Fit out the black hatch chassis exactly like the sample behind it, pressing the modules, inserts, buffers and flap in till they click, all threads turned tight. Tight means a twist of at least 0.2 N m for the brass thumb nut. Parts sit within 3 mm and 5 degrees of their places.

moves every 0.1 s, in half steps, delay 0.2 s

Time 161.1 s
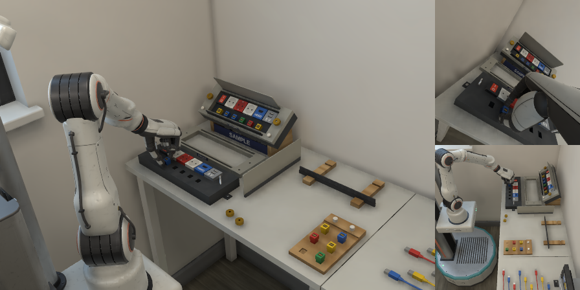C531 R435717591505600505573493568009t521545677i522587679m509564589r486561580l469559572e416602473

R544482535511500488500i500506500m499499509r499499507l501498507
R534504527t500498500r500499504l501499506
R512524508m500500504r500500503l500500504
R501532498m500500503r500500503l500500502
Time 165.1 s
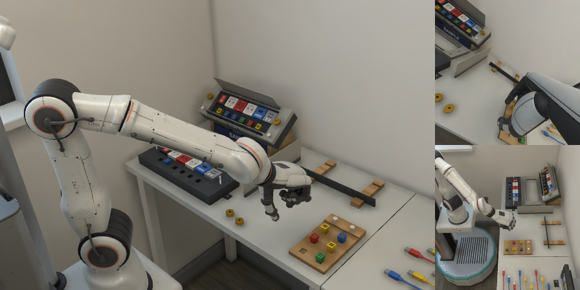C531 R533705492506600507571491570022t521536677i522597678m509562605r486557594l470555585e416601462

R557522435
R538524456496500499500
R525524471
R511522488
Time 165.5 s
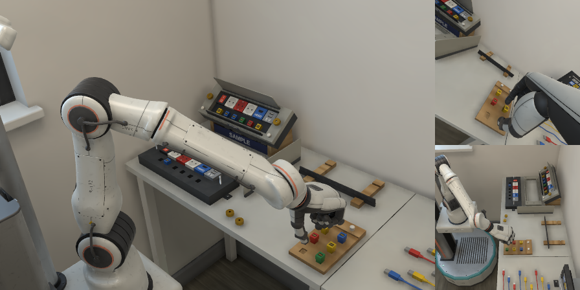C531 R546710476505600506571492570022t521536677i522597678m509562605r486557594l470555585e432602459

R503518497
R498510499
hold
hold
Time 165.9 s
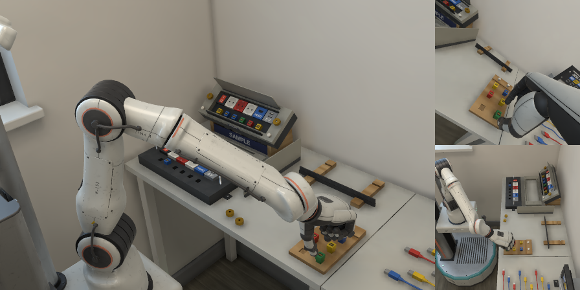C531 R548714474505600505571493571022t521536677i522597678m509562605r486557594l470555585e435603458

hold
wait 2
R497500503
R498500506
hold
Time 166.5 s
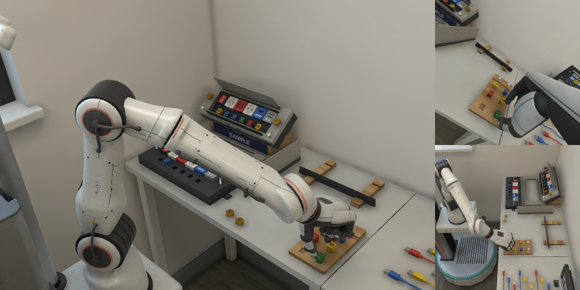C531 R547714474505600505571493570022t521536677i522597678m509562605r486557594l470555585e435603458

hold
hold
R497526500500504500500t500505500i499497500
R497550500500508500500
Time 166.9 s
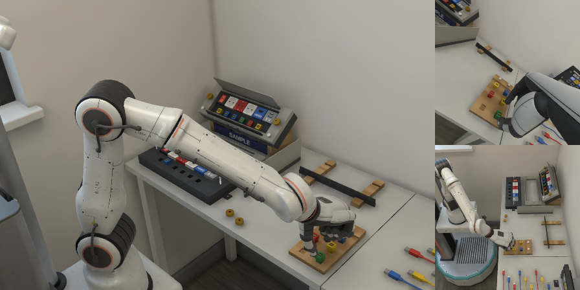C531 R547714475505600505571493570022t521536677i522597678m509562605r486557594l470555585e435603459

R499544502t501505500i500497500
R502524501500502500500t500504500i500496500
R502510501t500504500
Rt500504500i500496500
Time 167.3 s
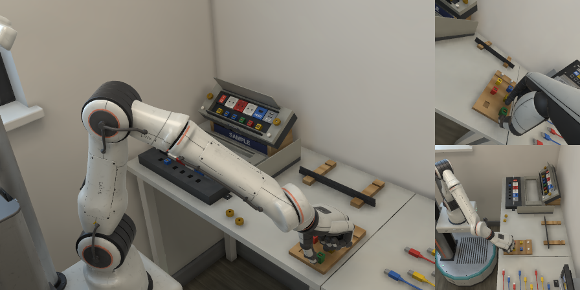C531 R548723475505600505573493568013t521543677i522593678m509561605r486557594l470555585e438604458

R499498502t500504500i500496500
Rt500504500i500496500
Rt500504500i501496500
Rt500504500i501496500
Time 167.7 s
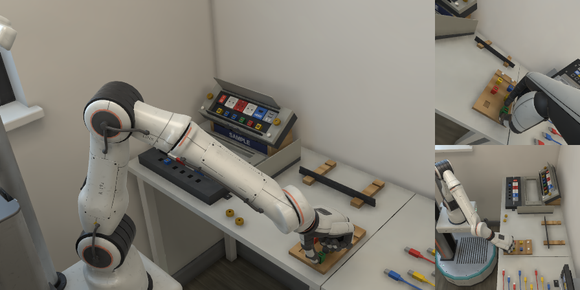C531 R548723476505600505573493568006t522548677i522588678m509561605r486557594l470555585e439604458

Rt500500499i500499500
Rt500506498i500494498m500500499r500500498l500501499
Rt501512496i501489496m500500496r500500496l501501496
Rt501516495i502485495m500500495r500500496
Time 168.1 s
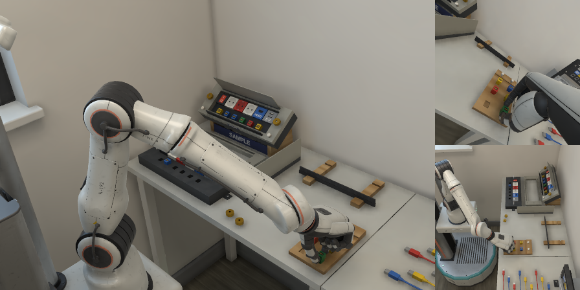C531 R548723476505600505573493568004t522548676i522586678m509562604r486557593l469556584e439604458

R498496499i502487496m500500495r500500496l501501496
R500484500m500500495r500500496l501501496
R497468503m500500496r500500496
R483458517m500500496r500501496l500501497
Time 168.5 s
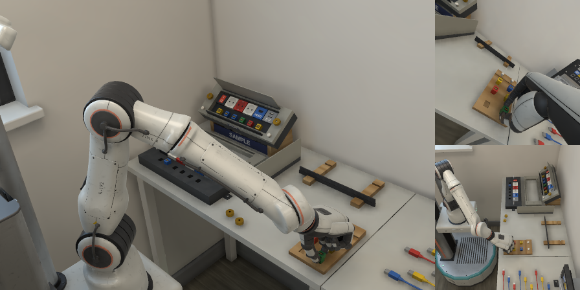C531 R548722475505600505573493568003t522549676i522585677m509562599r486557588l470557579e438604458

R467454535m500500496r500501496l500501497
R443462559m500500496r500501496l500501497
R426470579500498500500m500500496r500501496l500501497
R415480588
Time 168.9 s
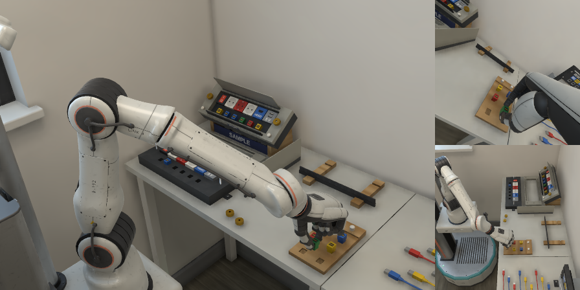C531 R541713483505600505573493568003t521549676i522585677m510562593r486558583l470558575e426602461

R415488588m500501497r499502498l500501498
R414494590
R416498591502498501500
R414500592t502515496m500501499r500502499
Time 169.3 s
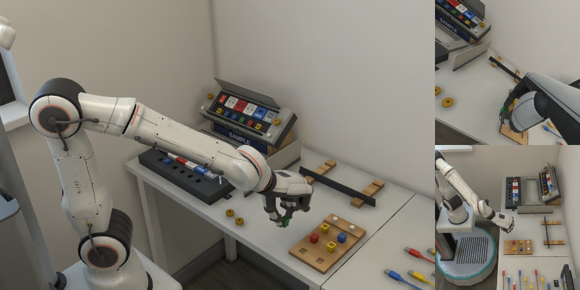C531 R522710502506600504573493568004t521549676i522585677m510563589r486559580l469559572e406602460

R415500588
R422498580503498503500
R429498576
R435500571
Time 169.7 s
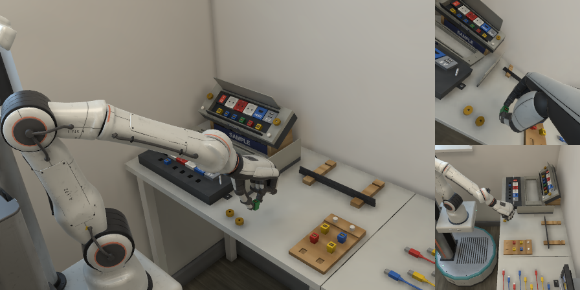C531 R502710523506600504572493569004t522550676i522586677m510564589r486561579l469559572e395604452

R438500568502498501500
R440498562
R439498564
R439500564
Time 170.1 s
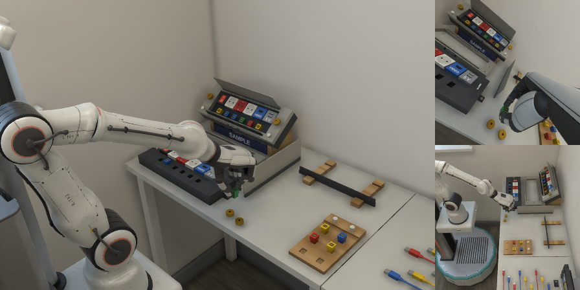C531 R490710536506600504572493569004t522550676i522586677m510564589r486561579l469559572e396606443

R439500567502498504500
R433500574
R426500579
R423500582
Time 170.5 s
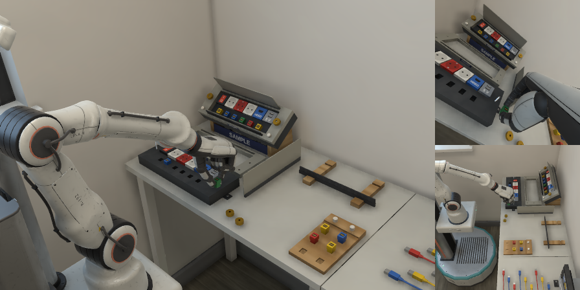C531 R476710550506600504572493570004t522550676i522586677m510564589r486561579l469559572e404605441

R421500585
R426502579502498501500
R437502567
R453502551
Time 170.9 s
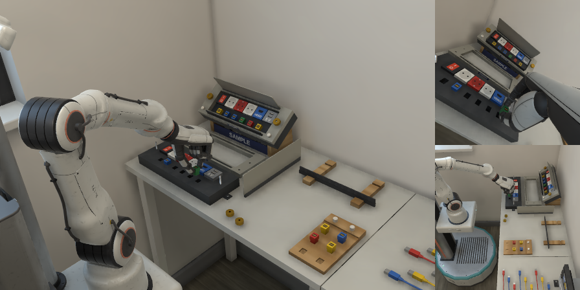C531 R459710568507600504571492570004t522550676i522586677m510564589r486561579l469559572e414602449

R468502536
R482504521
R488508511
R493506505
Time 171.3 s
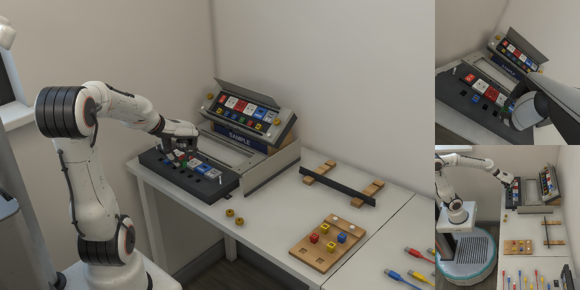C531 R450711578506600504571493570004t522550676i522586677m510564589r486561579l469559572e416601457

hold
R501498498502500501500
hold
hold
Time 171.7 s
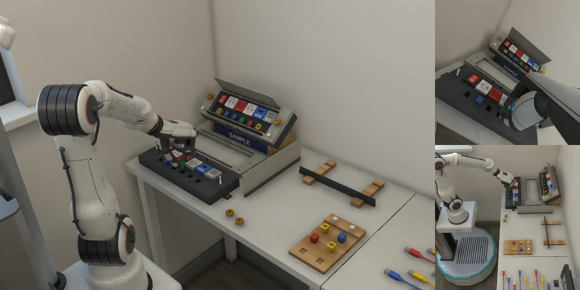C531 R450712578506600505571493570004t522550676i522586677m510564589r486561579l469559572e416601458

hold
hold
R504500495
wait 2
R500500497500500497500
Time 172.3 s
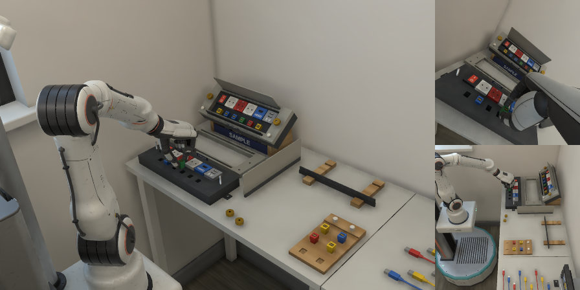C531 R450712578505600505571493570004t522550676i522586677m510564589r486561579l469559572e416601457

R495508496500502484500
R490514496501502472500
R486518498503502466500
R487518499503502466500
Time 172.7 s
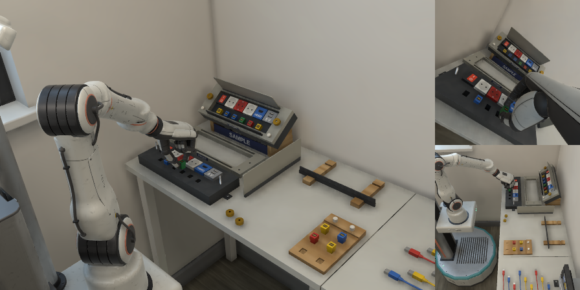C531 R450713577517598505571485569004t522550676i522586677m510564589r486561579l469559572e417601459

R490516499503502479500
R496510499
R497506497
R493502499499500502500
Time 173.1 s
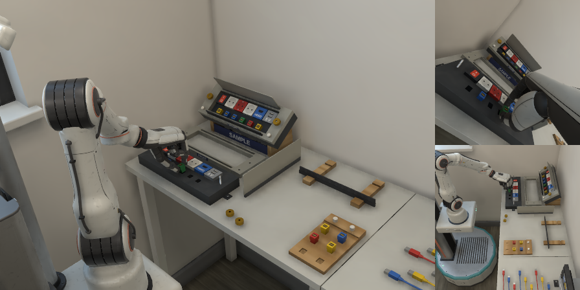C531 R448716578532594507568471568004t522550676i522586677m510564589r486561579l469559572e416601465

R500502497498500517500
R512504495498500536500
R520500496502500544500
R517498499504500532500
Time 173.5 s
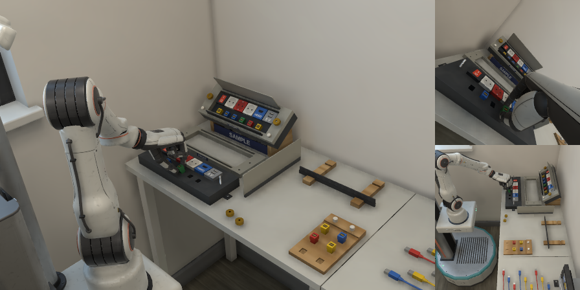C531 R448717578520598506571481568003t522551676i522587678m510564589r486561579l469559572e417601463

R511498499502500513500
R507498498
hold
hold
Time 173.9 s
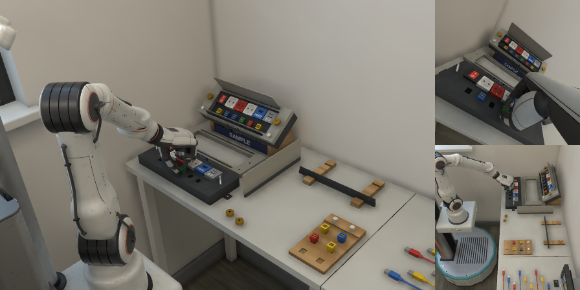C531 R450718578506600507573491568003t522551676i522586678m510564589r486561579l469559572e417601460

R501498498t500512496i502487496
R500498497t500505498i501494498
Rt500499500i500501500
R498498496
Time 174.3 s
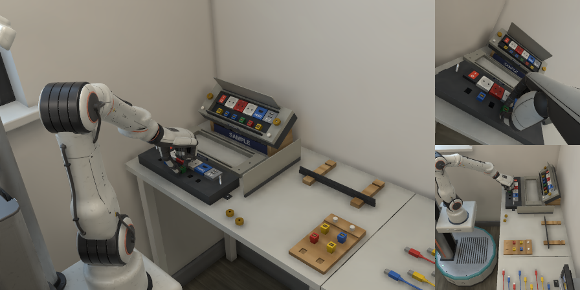C531 R450718578506600507573491568004t522550676i522586678m510564589r486561579l469559572e417601460

R497498495t500499500i499502500
R497494495t500498500i499502500
R498486496t500496500i500503500
R503478500t500488500i500510500m500498507r500498506l501498505
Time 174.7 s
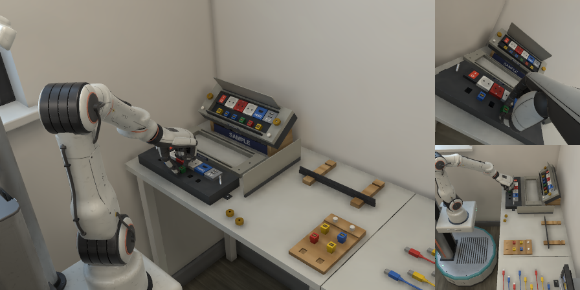C531 R449717577506600507573491568007t522548676i522589678m510564589r486561579l469559572e416601459

R526474522504500495500i500508500m500499506r500498505l500498504
R545480539506500490500i500504500m499499510r500497509l501497508
R533504529m499500509l500499505
R513524509501500496500m499499508r500500505l500500504
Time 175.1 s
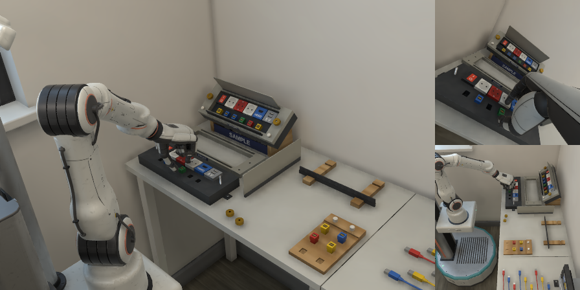C531 R453713580509599509573488567022t522537676i522598678m510563595r486559584l469557576e417601461

R503530500r500500503l500500502
R501538496t500499501m500500503r500500503l501500502
R503538497r500500503l501500502
Rr500500502l501500502
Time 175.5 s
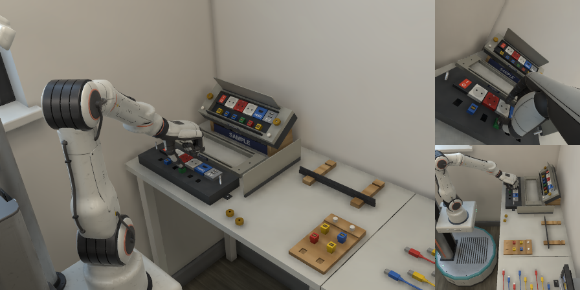C531 R455714583511599510572486568021t520537675i522598678m509561604r486558591l469556582e417601464

R507536495501502496500t503496502l500499502
Rt503495503l500499501
Rt504495503
R507532495t504496502
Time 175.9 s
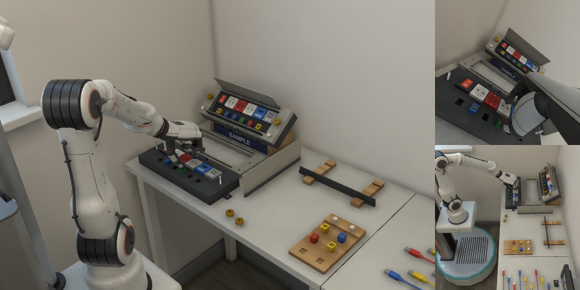C531 R455714583509599510572487568020t519539675i522598678m509562605r486557594l470556584e417601464

R505514494t503500500i500497499
R505492494t503506499i500491498m500500497r500500497l501501497
R507474495t502511498i501486497m500500495r500500496l501501496
R511462491t502512497i502487497r500500496l501501496
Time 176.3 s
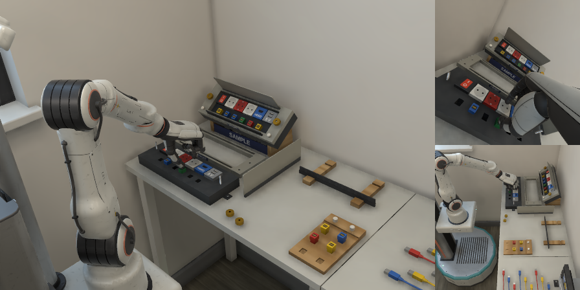C531 R455714583509599509573487568019t521539676i522596677m509562605r486557594l470555584e417601463

R525462474501500498500t500492502i499507502m500500503r500500503l500500502
R542464457m500500503r500500503l500500503
R562470435m500500503r499500503
R578474420499500502500m500500502l500499502
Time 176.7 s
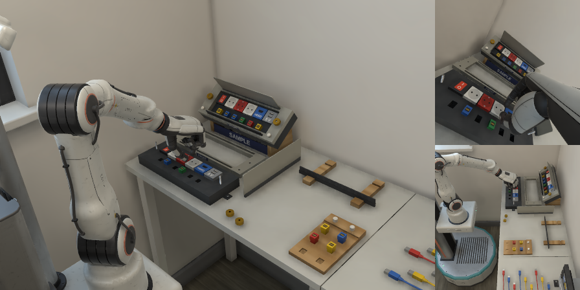C531 R460707579511599510572485567012t522543675i523591677m509561603r486557592l470556582e415602455

R587482412r500500501l500499501
R586488413497500500500
R577494421497500500500
R570496429
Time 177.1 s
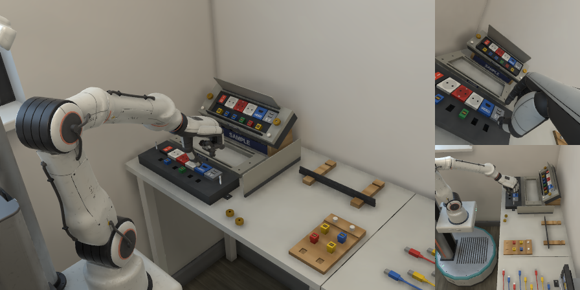C531 R476702562509599509572487568022t521536677i522596678m509561605r486557594l470555585e407604444

R568498434497500500500
R565500435
R564500436
R566500433497500500500
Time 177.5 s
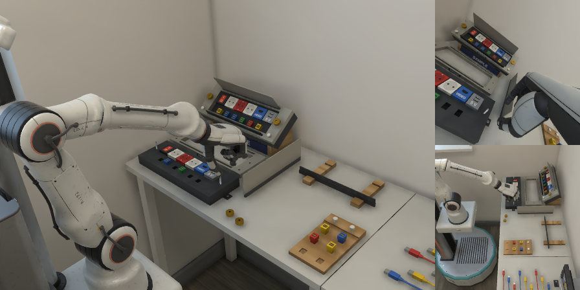C531 R492702547508599508572489568022t521536677i522596678m509561605r486557594l470555585e400604445

R568500432
R569500430
R577502424496498499500
R586502416
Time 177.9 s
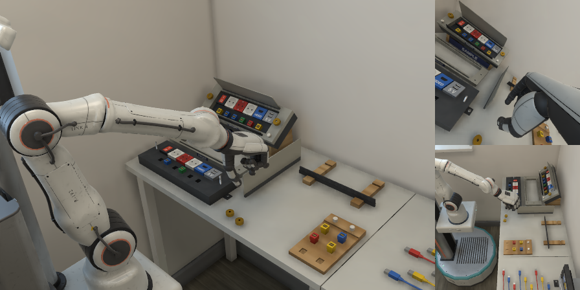C531 R508702531507599508572490569022t521536677i522596678m509561605r486557594l470555585e400603452

R589508410496500502500
R588512412
R585516415
R584522416496500499500
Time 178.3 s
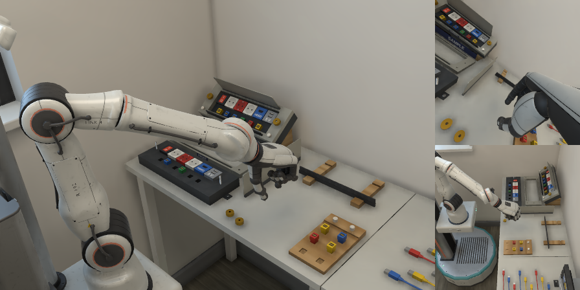C531 R525703514505600507571491570022t521536677i522596678m509561605r486557594l470555585e411601460

R572528427
R556530442497500500500
R536528462
R523526477
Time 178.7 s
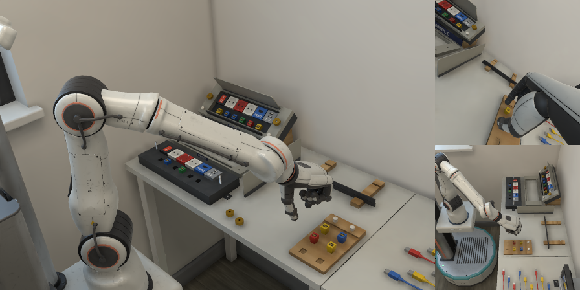C531 R543709496504600506571493570022t521536677i522596678m509561605r486557594l470555585e428602462

R511522491497500497500
R503518497
R498510499
hold
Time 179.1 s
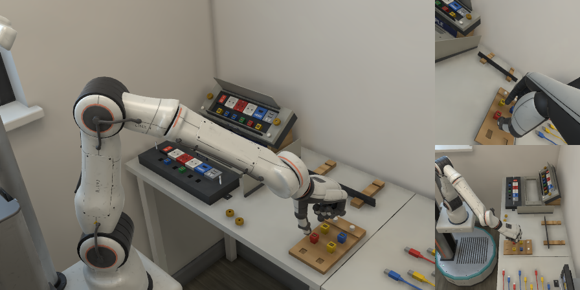C531 R547714493505600505571493570022t521536677i522596678m509561605r486557594l470555585e433603462

hold
hold
hold
R497500503
hold
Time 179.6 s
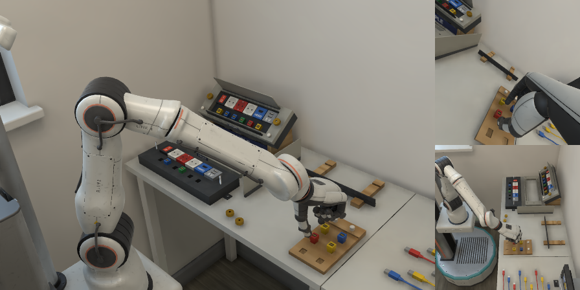C531 R547714493505600505571493570022t521536677i522596678m509561605r486557594l470555585e433603462

R499498502
hold
hold
hold
R497526500t500506500i500495500
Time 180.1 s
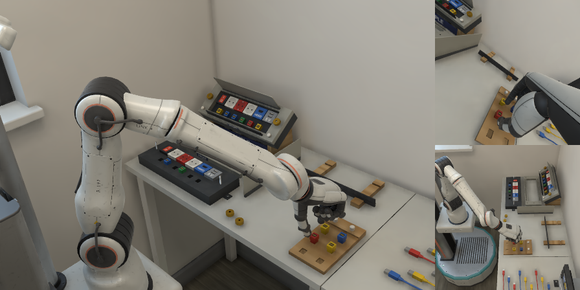C531 R546714493505600505571493570022t521536677i522596678m509561605r486557594l470555585e433603462

R497550500
R499546502t500506500i500495500
R503524503t500505500i500495500
R502510501t500505500i500495500
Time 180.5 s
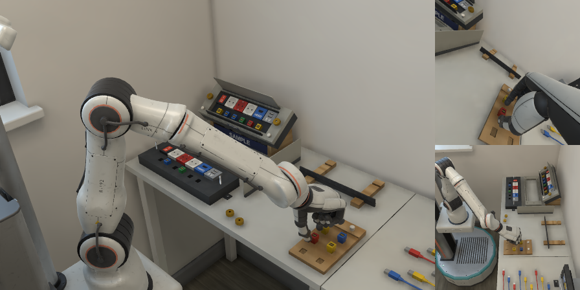C531 R547722494505600505571493570013t522543677i522591678m509561605r486557594l470555585e437604462

Rt499505500i500495500
Rt499505500i500495500
Rt500505500i501495500
Rt501504499i501496499
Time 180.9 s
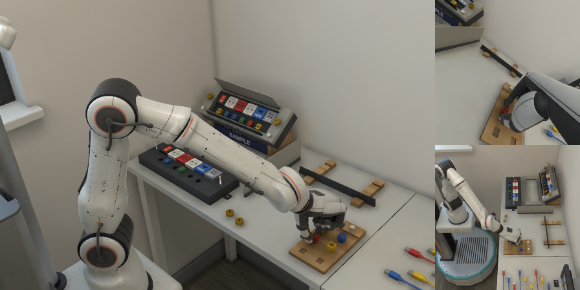C531 R547723494505600505571493570006t521547677i522586679m509561605r486557594l470555585e438604462

Rt501510497i501491497m500500497r500500497l501501497
Rt501515495i502485495m500499495r500500496l501501496
Rt501517494i502485494m500500495r500500496
R500496500t502518494i503483494m500500495r500500496l501501496
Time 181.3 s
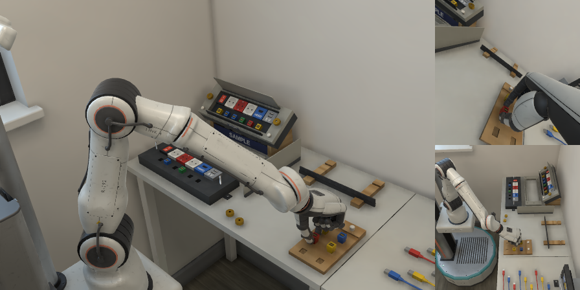C531 R547723494505600505571493570003t521549677i522585678m509561603r486557591l470556582e438604462

R500482500i503484495m500500495r500500496
R495464503m500500496r500500496l500501497
R480452517m500500496r500501496l500501497
R461450532m500500496r500501496l500501497
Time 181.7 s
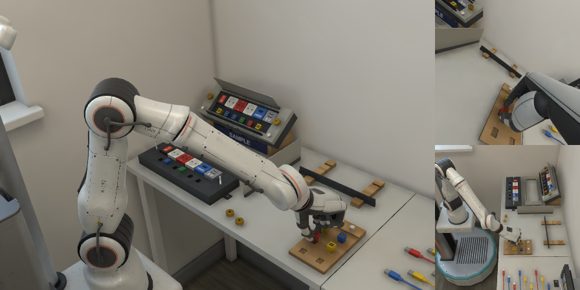C531 R546719494505600505571493570003t521549676i523585678m509561596r486557586l470557578e436603462

R437456554m500500496r499501496l500501497
R416464572t502517495m500501496r499501497l500501497
R404474583
R402482585m500502498r500502498
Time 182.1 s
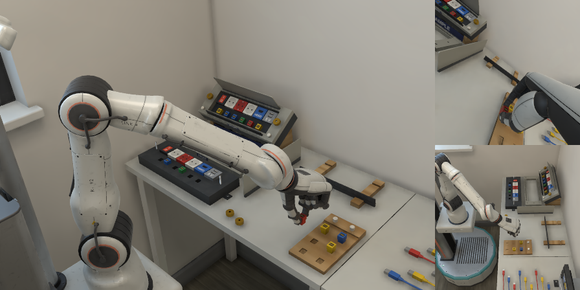C531 R534710505506600505571493570003t521549676i523585678m510562591r486558581l469559574e419601462

R404488583
R405494582
R409498577
R416498572
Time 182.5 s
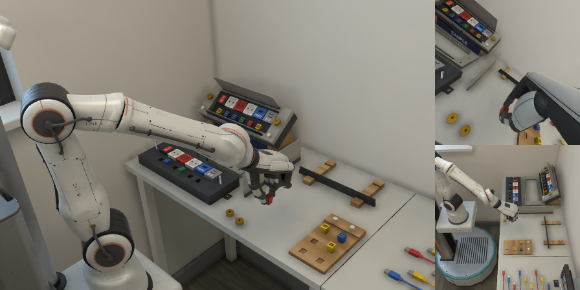C531 R512707523506600504571493570004t521549677i523585678m510564589r486560580l469559572e403602456

R421498569
R427500566
R428500564
R426500563
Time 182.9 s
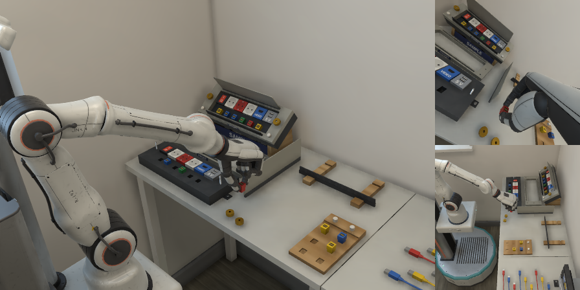C531 R495707538506600504571493570004t521549677i523585678m510564589r486560580l469559572e399604447

R426500563
R425500565502498504500
R416502575
R410504578
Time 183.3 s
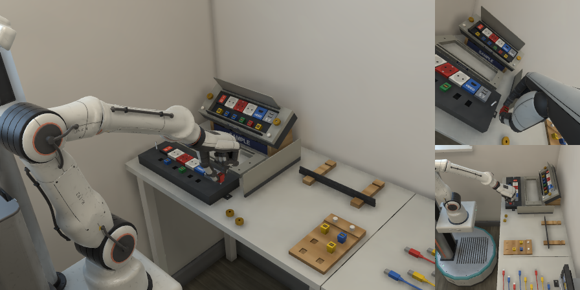C531 R479707552506600504571493570004t521549677i523585678m510564589r486560580l469559572e404604442

R421508569
R439512555
R455514540
R471514525
